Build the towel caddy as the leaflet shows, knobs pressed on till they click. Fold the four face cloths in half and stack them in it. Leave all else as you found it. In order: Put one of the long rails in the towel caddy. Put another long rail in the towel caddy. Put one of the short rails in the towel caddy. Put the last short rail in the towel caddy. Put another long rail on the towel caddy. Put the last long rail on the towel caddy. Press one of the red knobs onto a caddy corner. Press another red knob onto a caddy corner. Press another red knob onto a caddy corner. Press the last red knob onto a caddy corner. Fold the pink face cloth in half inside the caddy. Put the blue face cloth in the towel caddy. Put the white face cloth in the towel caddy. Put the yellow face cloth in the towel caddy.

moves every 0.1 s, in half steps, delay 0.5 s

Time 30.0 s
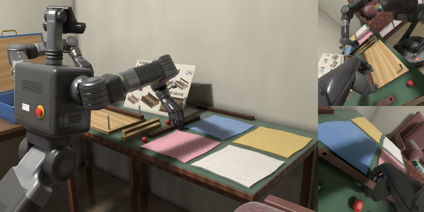C517 R516642645501600500569500428030t515524624i521567625m504569625r488568622l472570609e501563591 L391599713500600500429500570039t515480625i521426625m504426625r487425622l473424610e319556682

Rm500496500r500501499l500495500
Rt500503499i500498499m500501500r500499499l500498500
Rt501515497i500492498m500499499r500499500
Rt502525493i499487496m500496498r500498500
Rt503531489i499484495m500492497r500497499
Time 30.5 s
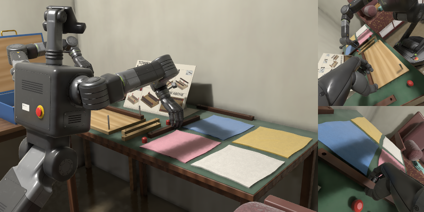C517 R516642644501600500569500428022t515526625i521563626m504563625r488562622l472562609e501563591 L391599713500600501429500570039t515480625i521426625m504426625r487425622l473424610e319556682

Ri499484494r500496499
Ri499482494m500491497r500495498l500499500
hold
hold
hold
R501482498
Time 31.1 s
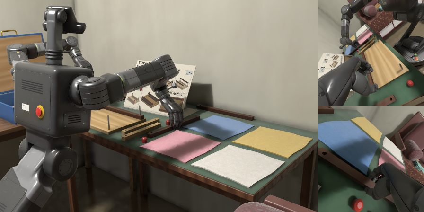C517 R515642645501600500569500428018t515529624i521562626m504563625r487563621l472559609e501563591 L391599713500600500429500570039t515480625i521426625m504426625r487425622l473424610e319556682

R499466497
R497446497
R492434498e496460494
R483430501500496500500e494458494
R470434501500492500500e490458497
R461440502499490502500t501529489i499482493r501498500
R458444501500490500500
R453446502500490500500
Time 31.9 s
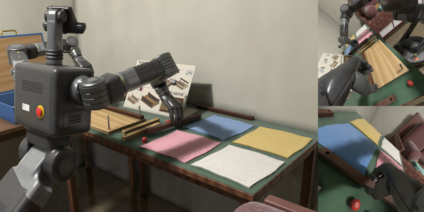C517 R515637644501600500569500428018t516529624i521562626m504562625r487561621l472558609e501560590 L391599713500600500429500570039t515480625i521426625m504426625r487425622l473424610e319556682

R453448504500488500500t501529489r500496499
R446454506499484502500
R442466504499480502500
R439478506500476500500
R441488506500472500500
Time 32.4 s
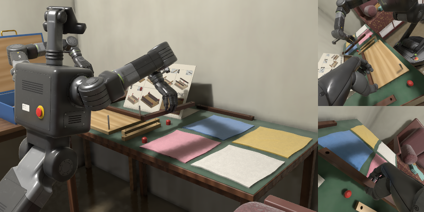C517 R508621645500600500574500432018t516529624i520562626m504562625r488562621l472558609e499549588 L391599713500600500429500570039t515480625i521426625m504426625r487425622l473424610e319556682

R441494508500472500500
R441496506499472502500
R441496508499472502500
R443496509502472501500t500529489
R443496509502472501500
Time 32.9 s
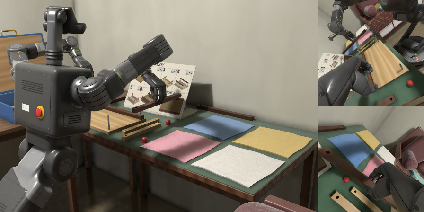C517 R494611647500600500583500444018t516529624i520562626m504562625r487561621l472558609e495542589 L391599713500600500429500570039t515480625i521426625m504426625r487425622l473424610e319556682

R441496506500472500500
R441496506500472500500e471488518
R441496506500472500500
R443496507500472500500
R441498508501472503500
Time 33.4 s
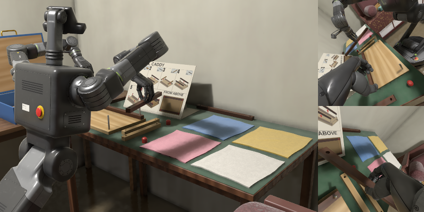C517 R478611650500600500595500467018t516529624i520562626m504562625r487561621l472558609e491540593 L391599713500600500429500570039t515480625i521426625m504426625r487425622l473424610e319556682

R443498507501472503500e481512521
R443496507500472500500e489524522
R441496506500472500500e490532524
R441496508502472501500t499529489e486530525
R441496506500472500500e486530525
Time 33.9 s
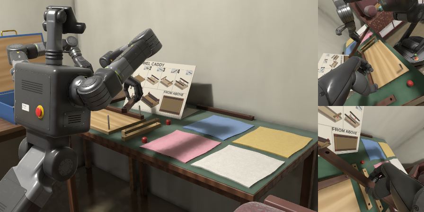C517 R463610652501600500600499492018t516529624i520562626m504562625r487561621l472558609e484537596 L391599713500600500429500570039t515480625i521426625m504426625r487425622l473424610e319556682

R441498506500472500500e481532525
R441498506500474500500e478522522
R441498508502472501500
R441496508502472501500
R439498506500472500500 L499498496
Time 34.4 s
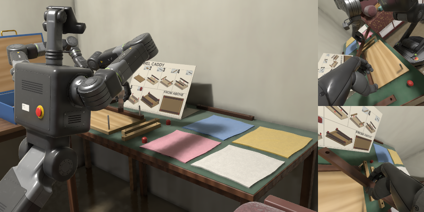C517 R448610655500600500599500517018t515529624i520562626m504562625r487561621l472558609e481542601 L391599713500600500429500570039t515480625i521426625m504426625r487425622l473424610e319556682

R439500508500472500500
R436504509500472500500
R434508508500474500500
R433512506500474500500
R433514506500474500500
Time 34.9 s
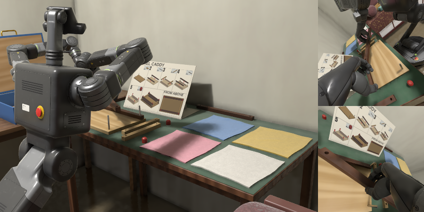C517 R432610658500600500591500541018t515529624i520562626m504562625r487561622l472558609e475547607 L391599713500600501429500570039t515480625i521426625m504426625r487425622l473424610e319556682

R437516505498474499500e462524519
R459518504500482500500e477538518
R481518500e492536512
R496514499
hold
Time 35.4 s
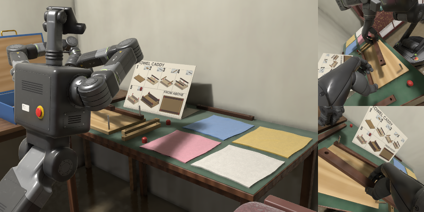C517 R416612660501600499579500562018t515529624i520562626m504562625r487561622l472558609e465547611 L391599713500600500429500570039t515480625i521426625m504426625r487425622l473424610e319556682

R499498497500498500500
R499496496
R499496496500500500500
hold
R501498498500498500500
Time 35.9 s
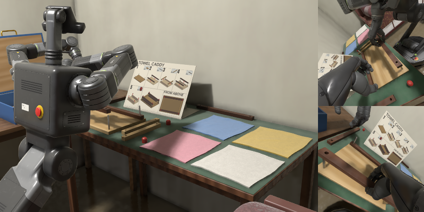C517 R406617661501600499570500571018t515529624i520562626m504562625r487561622l472558609e461554615 L391599713500600500429500570039t515480625i521426625m504426625r487425622l473424610e319555682

R500498500502496501500
R500500500502494501500
R500500500501494503500
hold
hold
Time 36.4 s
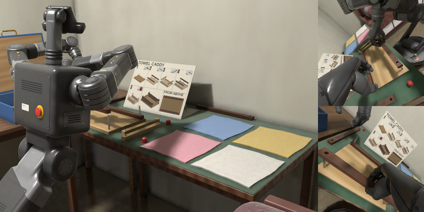C517 R406617661501600499570500572018t515529624i520562626m504562625r487561622l472558609e461554615 L391599713500600500429500570039t515480625i521426625m504426625r487425622l473424610e319555682

R499498497
hold
hold
hold
R501498496
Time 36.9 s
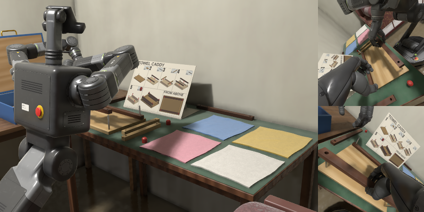C517 R406618662500600500567500574018t515529624i520562626m504562625r487561622l472558609e462554614 L391599713500600500429500570039t515480625i521426625m504426625r487425622l473424610e319555682

Re499514504
R501502496t499528490r500495498e503524505
R501504498e503526505
R501504498e499518504
R501502498e495508503
R499504497e497504501
R499504497e495506503
R501504498
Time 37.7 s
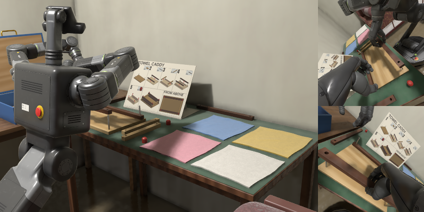C517 R406618662500600500567500574018t515529624i520562626m504562625r487561622l472558609e462557615 L391599713500600500429500570039t515480625i521426625m504426625r487425622l473424610e319556682

R501504496
R501504496
R501504498
R501504498
R499504497502498501500
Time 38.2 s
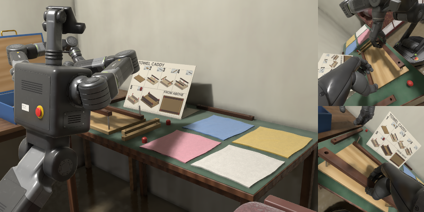C517 R406620662500600500567500574018t515528625i520562626m504562625r487561621l472558609e463559615 L391599713500600500429500570039t515480625i521426625m504426625r487425622l473424610e319556682

R499502496
R501502496502500501500e504516501
R501504496e506526502
Re501526503
hold
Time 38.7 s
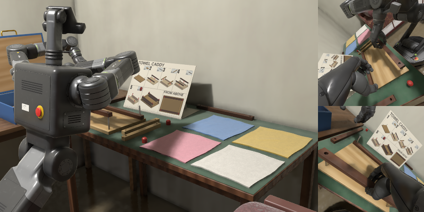C517 R406622662500600500567500574018t514528625i520561626m504562625r487561621l472558609e463560615 L391599713500600500429500570039t515480625i521426625m504426625r487425622l473424610e319556682

R501498498
hold
hold
hold
R499498497
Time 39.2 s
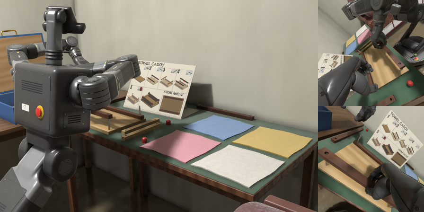C517 R406623662499600501567500575018t515528625i520562626m504562625r487561621l472558609e464564616 L391599713500600500429500570039t515480625i521426625m504426625r487425622l473424610e319556682

R499500497
R499504497501500503500
R501506498
R501508496
R501510496
R499510497e499516502
R499508497502500501500e499522502
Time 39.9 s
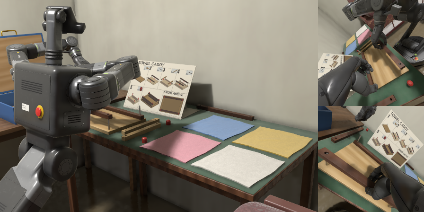C517 R406624662499600501567500575018t515528625i520562626m504562625r487561621l472558609e464565616 L391599713500600500429500570039t515480625i521426625m504426625r487425622l473424610e319556682

R501508498e499526502
R501508498e497524501
R501510498e497522501
R499508497
R499510497
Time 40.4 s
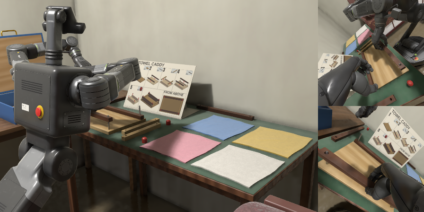C517 R406627662498600501567500575018t514528625i520562626m504562625r487561621l472558609e464567616 L391599713500600500429500570039t515480625i521426625m504426625r487425622l473424610e319556682

R501508498e497518501
R501510498e498526499
R501510498e498528499
R501508498e498522499
R499508496
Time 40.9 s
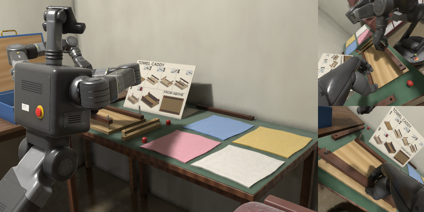C517 R406629662498600502567500574018t514528625i520561626m504562625r487561621l472558609e465573616 L391599713500600500429500570039t515480625i521426625m504426625r487425622l473424610e319556682

R499508496
R499510497
R501510498
R501508498e498518499
R501508498e499524497
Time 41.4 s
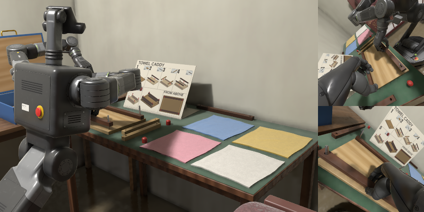C517 R406633662498600502567500575018t514528625i520561626m504561625r487561621l472558609e465578616 L391599713500600500429500570039t515480625i521426625m504426625r487425622l473424610e319556682

R501508498e497526497
R501508498e496520499
R501510498
R501508498
R501498498t499529489m501493497r501497499
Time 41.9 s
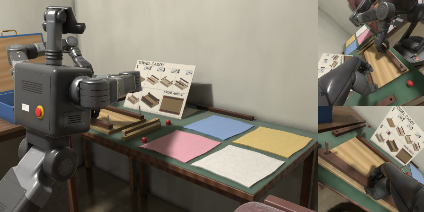C517 R406636662498600502567500575018t514528625i520561626m504561625r487561621l472558609e465580616 L391599713500600500429500570039t515480625i521426625m504426625r487425622l473424610e319556682

hold
R501498498 L501500498
hold
hold
hold
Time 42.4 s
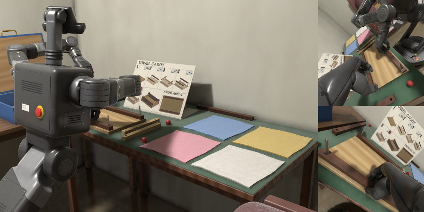C517 R406637662498600502567500575018t514528625i520561626m504561625r487561621l472558609e465585615 L391599713500600501429500570039t515480625i521426625m504426625r487425622l473424610e319556682

Rt499525491i500485494m500494497r500497499
Rt499511497i500494498m500497499r500499500
Rt500499500i500501500m500501500r500501500
Rt500499500i500501500l500501500
Rt500499500i500502500m500502500r500502500l500503500
Rt500498500i500502500m500502500r500503500l500504500
Rt500496500i500505500m500504500r500505500l500506500
Rt500493500i500508500m500508500r500509500l500509500
Rt500496500l500510500
Rt500499500i501504500l500509500
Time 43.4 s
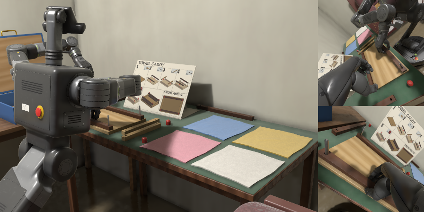C517 R406637662498600502567500575022t515526625i520563626m504563625r487562621l472558609e465585615 L391599713500600500429500570039t515480625i521426625m504426625r487425622l473424610e319556682

hold
hold
hold
R499484497l501501500
R499468497
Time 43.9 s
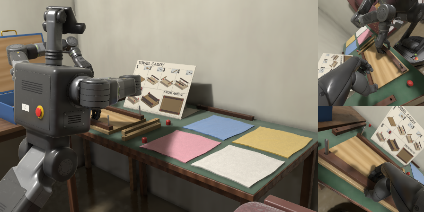C517 R406637662498600502567500575035t514520625i520571626m504570625r487571621l472569609e465585615 L391599713500600500429500570039t515480625i521426625m504426625r487425622l473424610e319556682

R501458496
R501458496
R501458498
R499458497e497458503
R499470497e497460503
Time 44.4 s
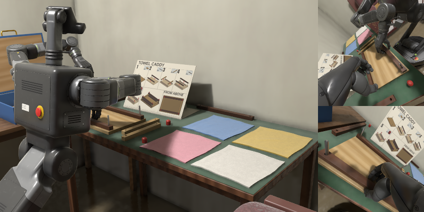C517 R406636662498600502567500575036t515521625i521572626m504572625r487572621l472574609e465584615 L391599713500600500429500570039t515480625i521426625m504426625r487425622l473424610e319556682

hold
hold
hold
hold
R505480497500504500500e496476501
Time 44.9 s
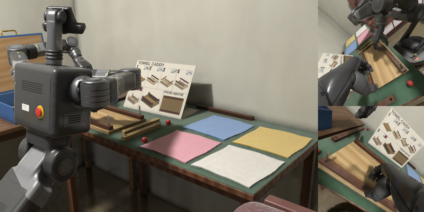C517 R406625662498600502567500575036t515521625i521572626m504572625r487572621l473575609e465577616 L391599713500600500429500570039t515480625i521426625m504426625r487425622l473424610e319556682

R509462497498510499500e491450501
R518444497499518497500e490426499
R522436497497524497500e487418496
R532444493499528497500e492426491
R539460489498530499500e502442488
R546480488498532499500e508460488
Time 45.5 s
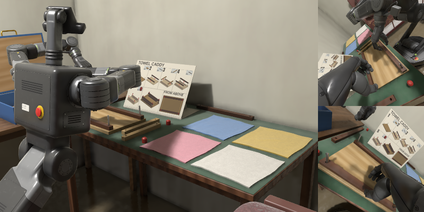C517 R406624662498600502567500574036t515521625i521572626m504572625r487572621l473575609e465573616 L391599713500600500429500570039t515480625i521426625m504426625r487425622l473424610e319556682

R548490488500532500500e514478490
R547496486500532500500
R549498484500532500500
R549500484500532500500e516488490
R549500484498532499500e512480489
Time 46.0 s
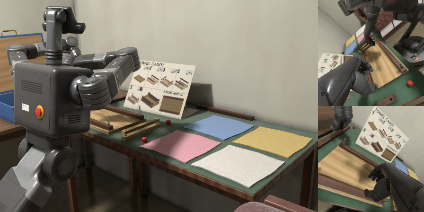C517 R413611661500600500581500558036t515521625i521572626m504572625r487572621l473575609e464555614 L391599713500600500429500570039t515480625i521426625m504426625r487425622l473424610e319556682

R547498486498532499500e512482489
R549498486500532500500e518496491
R549500484500530500500
R549500484500530500500
R549500484501532498500
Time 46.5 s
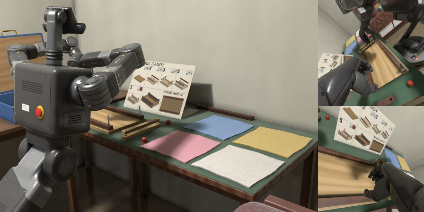C517 R425610658500600500595500532036t515521625i521572626m504572625r487572621l473575609e469552611 L391599713500600500429500570039t515480625i521426625m504426625r487425622l473424610e319556682

R549498484501532498500
R549498486500532500500
R549498486500532500500
R549500484500532500500
R549500484500532500500
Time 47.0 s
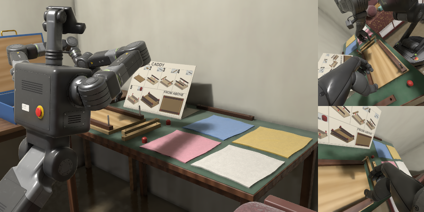C517 R438611655499600500600501505036t515521625i521572626m504572625r487572621l473575609e475550608 L391599713500600500429500570039t515480625i521426625m504426625r487425622l473424610e319556682

R549500484500532500500e519498487
R549500484498532499500e514492488
R549498484500532500500e513484485
R547502486500530500500e511482485
R549512486500530500500e506478487
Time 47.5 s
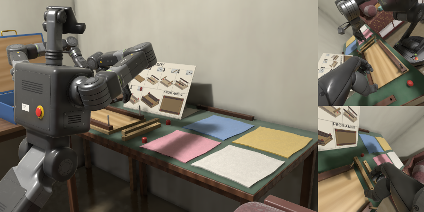C517 R450611652500600500597500476036t515521625i521572626m504572625r487572621l473575609e482551605 L391599713500600500429500570039t515480625i521426625m504426625r487425622l473424610e319556682

R544526487500530500500e504490493
R536546493500526500500e497498501
R525562495500520500500e493508508
R516574497500514500500
R511572497500510500500t500501500l500499500
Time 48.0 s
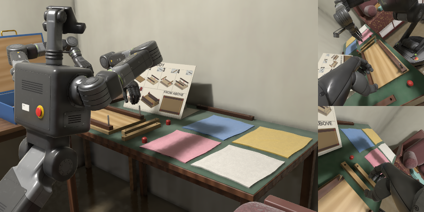C517 R463611649500600500586500450036t515521625i521572626m504572625r487572621l473575609e487549600 L391599713500600501429500570039t515480625i521426625m504426625r487425622l473424610e319555682

R511556499501506498500
R507538498501504498500
R503518499
hold
hold
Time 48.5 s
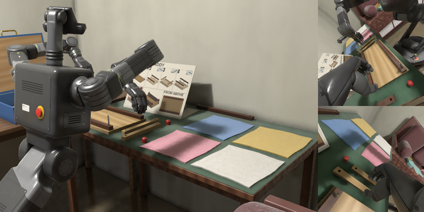C517 R471625647500600500574500433036t515521625i521572626m504572625r487572621l473575609e487550601 L391599713500600500429500570039t515480625i521426625m504426625r487425622l473424610e319556682

hold
hold
R501502496
R501506496
R501510498
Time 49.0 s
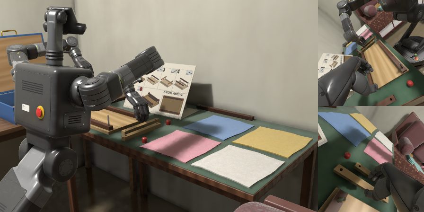C517 R473634648501600500572499431035t515522625i521572626m504572625r487572621l473574609e487555602 L391599713500600500429500570039t515480625i521426625m504426625r487425622l473424610e319556682

R499510497
R499510497501502503500
R501508498
R501508498
R501510498
R499512497
R501510498
